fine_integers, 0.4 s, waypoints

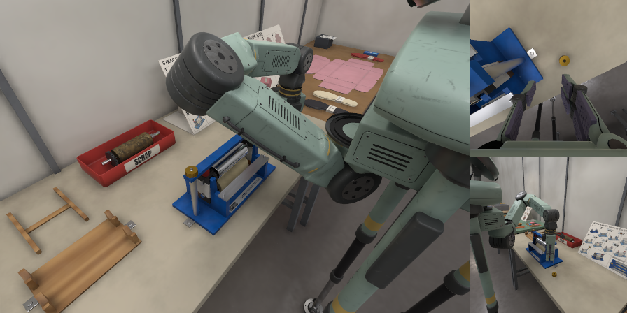R 450 -161 921, 0 2 -100, -52 -86 -1, 46. Base. Camera 195 463 1385, 44 -62 -65, -81 -59 3
45015,-16138,92091,-30105,8384,113,4639,0,0,0

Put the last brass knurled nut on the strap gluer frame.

45422,-21341,86662,-31375,452,54,4639,-2,8,0
